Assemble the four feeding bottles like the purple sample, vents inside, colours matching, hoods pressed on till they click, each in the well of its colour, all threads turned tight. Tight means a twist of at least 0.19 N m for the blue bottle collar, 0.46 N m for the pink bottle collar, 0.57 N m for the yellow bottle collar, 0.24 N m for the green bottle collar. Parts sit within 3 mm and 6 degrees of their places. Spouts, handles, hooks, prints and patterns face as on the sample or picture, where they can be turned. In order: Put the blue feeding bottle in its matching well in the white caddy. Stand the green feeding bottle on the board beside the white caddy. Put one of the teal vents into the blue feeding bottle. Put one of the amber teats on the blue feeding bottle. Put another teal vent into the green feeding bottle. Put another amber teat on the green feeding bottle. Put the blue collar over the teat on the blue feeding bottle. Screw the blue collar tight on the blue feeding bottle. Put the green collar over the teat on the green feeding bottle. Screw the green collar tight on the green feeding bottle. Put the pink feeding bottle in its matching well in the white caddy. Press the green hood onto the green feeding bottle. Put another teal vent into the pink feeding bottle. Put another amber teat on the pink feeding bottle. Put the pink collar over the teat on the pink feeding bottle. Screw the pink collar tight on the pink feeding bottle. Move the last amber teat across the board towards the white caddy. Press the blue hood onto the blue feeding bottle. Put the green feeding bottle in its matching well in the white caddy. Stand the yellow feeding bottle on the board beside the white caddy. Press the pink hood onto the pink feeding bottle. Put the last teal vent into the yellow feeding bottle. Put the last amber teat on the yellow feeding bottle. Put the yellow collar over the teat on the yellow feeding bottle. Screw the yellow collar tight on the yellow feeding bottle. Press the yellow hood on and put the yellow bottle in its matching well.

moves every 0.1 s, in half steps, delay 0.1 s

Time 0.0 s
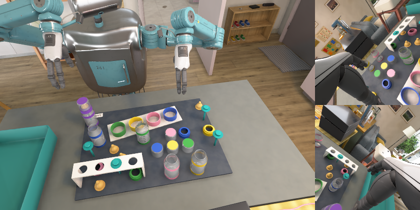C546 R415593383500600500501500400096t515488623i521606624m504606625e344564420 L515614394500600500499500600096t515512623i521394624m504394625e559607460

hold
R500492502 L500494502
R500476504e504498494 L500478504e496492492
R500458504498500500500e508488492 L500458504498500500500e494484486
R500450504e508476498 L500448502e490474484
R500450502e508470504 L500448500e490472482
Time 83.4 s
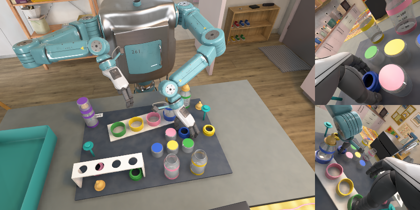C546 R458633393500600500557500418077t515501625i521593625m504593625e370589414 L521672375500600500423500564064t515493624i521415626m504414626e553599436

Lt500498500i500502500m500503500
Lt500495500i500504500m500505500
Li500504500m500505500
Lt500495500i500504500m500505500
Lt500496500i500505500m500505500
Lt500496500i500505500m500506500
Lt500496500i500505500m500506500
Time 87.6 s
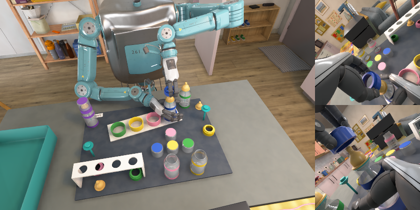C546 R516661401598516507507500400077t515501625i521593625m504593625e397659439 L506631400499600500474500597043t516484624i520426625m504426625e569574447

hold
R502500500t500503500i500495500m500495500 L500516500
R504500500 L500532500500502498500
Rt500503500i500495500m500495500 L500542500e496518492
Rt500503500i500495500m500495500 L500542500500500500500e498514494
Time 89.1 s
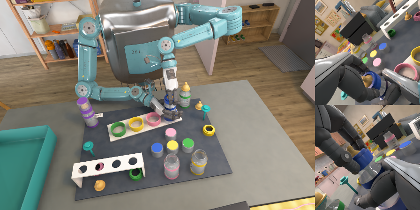C546 R516661401598516506506500400046t515512625i521573625m504573625e398659439 L506643400500600500475500597043t516484624i520426625m504426625e568580445

Ri500495500m500495500
Ri500495500m500495500
Ri500495500m500495500
Ri500495500m500494500
Ri500498500m500494500 L502504500500522500500
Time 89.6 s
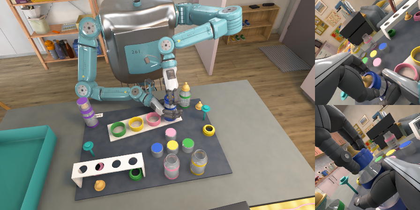C546 R516661401598516506507500400041t515509625i521566625m504565626e398659439 L506644400500600500475500597043t516484624i520426625m504426625e568580445

Ri500501500m500494500 L500504500500562500500
Rm500494500 L500504502500592500500e561510547
Rm500494500 L500504502500604500500
Rm500494500 L500504502500600500500e541500539
Rm500494500 L500504502502590502500e522490526
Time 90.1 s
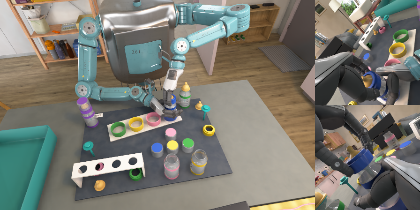C546 R516661401598516507507500400037t515509625i521567625m504556626e398659439 L506644401501600500546500589043t516484624i520426625m504426625e581581455

Rm500494500 L500504500500582502500t502454482m501519493
Rt500518498i500491498m500496498 L500504500500578502500
Rt502535492i499480493m501493494 L500504500500578502500e502558490
Rt504548484i499472488m501489492 L500504498500580500500e494574482
Rt503534487m501489493 L500504500500590500500
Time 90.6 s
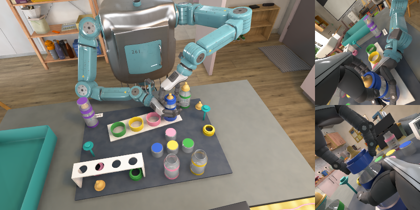C546 R516661401598516507507500400005t516531621i520556621m504546621e398659439 L506644401501600500593500537043t516484624i520426625m504426625e582589455

Rt503529489i500478491m501488495 L500504500500600500500
Rt502527490i501482494m501491497 L500504500502604500500
L500504500502606500500
Rt502531488 L500504500500606500500e417506443
L500504500500606500500e411490448
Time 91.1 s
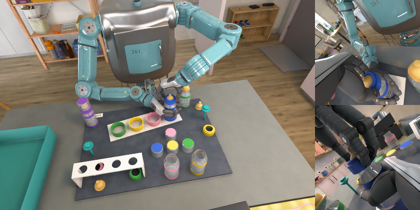C546 R517661401599516507507500400004t516528621i518553621m505543621e398659439 L506644401500600500586500449043t516484624i520426625m504426625e566597442

L500504500500606500500
L500504500500606500500e403490460
Rt503533487i501483492m501494497 L500504500500606500500e407478468
L500504498500606498500e416466479
L500504498500606498500e428466485
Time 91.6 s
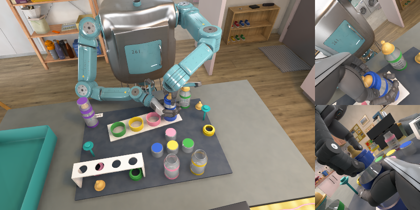C546 R516661401599516507507500400004t516528621i521551620m504543621e398659439 L506644401500600500510500400043t516484624i520426625m504426625e544592434

Ri498486494m501494497 L500504498500596500500e444464491
L500504498500560500500
Ri497488496
L500504498
hold
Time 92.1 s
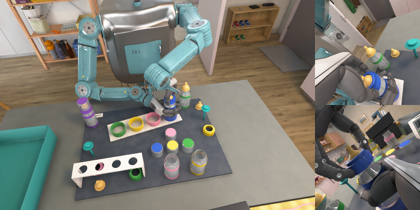C546 R516661401599515507507501400004t516528621i522553621m505543621e398659439 L507644401500600499466499406043t514483624i520426625m504425625e537587433

Ri497484493 Lt504457485i500528491m500519494
R500500500498500500500 Lt501478495i500514497m500509497
Lt500501500i499500500m501500500
Li499499500m501499500
Lt500502500i499499500m500499500
